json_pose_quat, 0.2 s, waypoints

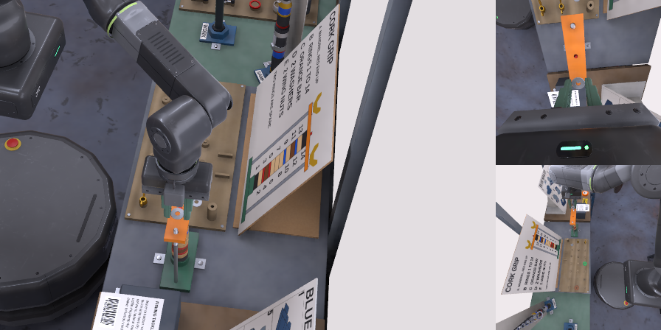R 567 -414 232, 0 0 -100, 100 8 0, 23. Base. Camera 753 -1185 1402, -6 61 -79, 98 18 7
{"arm": {"position": [0.567, -0.414, 0.232], "rotation": [0.000, -0.678, -0.735, -0.002], "gripper": 0.023}, "base": [0.000, 0.000, 0.000]}

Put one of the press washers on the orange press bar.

{"arm": {"position": [0.568, -0.426, 0.234], "rotation": [-0.003, -0.675, -0.738, 0.000], "gripper": 0.020}}
